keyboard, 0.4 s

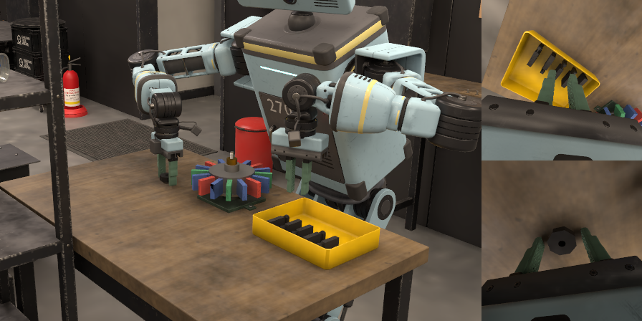R -193 667 1806, 0 100 0, 50 1 -87, 62. L 132 524 1371, 0 100 0, -90 0 44, 21. Base. Camera 682, 1 32 95, 100 -2 0

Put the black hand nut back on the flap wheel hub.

R> x47
